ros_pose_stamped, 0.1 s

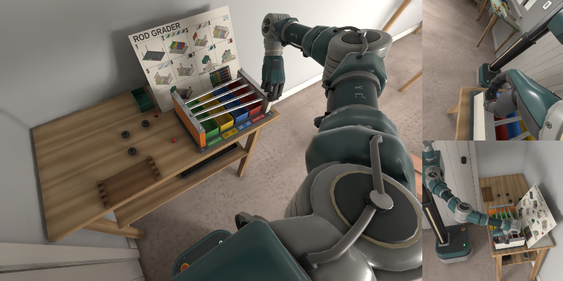R 437 -516 108, 1 0 -100, -88 48 0, 31, tips 18 26 124, 23 72 125, 6 72 126, -10 43 56, -22 42 51. Base. Head -32 59. Camera 112 -42 628, 44 -27 -86, -53 -85 0
pose: {position: {x: 0.4374, y: -0.5161, z: 0.1081}, orientation: {x: -0.508, y: 0.861, z: -0.001, w: 0.003}}
gripper: {position: 0.0311}
thumb: {thumb_x: 0.0182, thumb_y: 0.0258, thumb_z: 0.1239}
index: {index_x: 0.0235, index_y: 0.0721, index_z: 0.1251}
middle: {middle_x: 0.0060, middle_y: 0.0716, middle_z: 0.1255}
ring: {ring_x: -0.0100, ring_y: 0.0425, ring_z: 0.0559}
little: {little_x: -0.0220, little_y: 0.0420, little_z: 0.0510}
base: {forward: 0.0000, left: 0.0000, turn_left: 0.000}
head: {pan: -0.559, tilt: 1.022}

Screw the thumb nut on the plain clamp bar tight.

pose: {position: {x: 0.4382, y: -0.5160, z: 0.1092}, orientation: {x: -0.701, y: 0.713, z: -0.001, w: 0.000}}
gripper: {position: 0.0309}
thumb: {thumb_x: 0.0181, thumb_y: 0.0254, thumb_z: 0.1239}
index: {index_x: 0.0235, index_y: 0.0701, index_z: 0.1251}
middle: {middle_x: 0.0059, middle_y: 0.0714, middle_z: 0.1256}
ring: {ring_x: -0.0105, ring_y: 0.0421, ring_z: 0.0563}
little: {little_x: -0.0213, little_y: 0.0413, little_z: 0.0509}
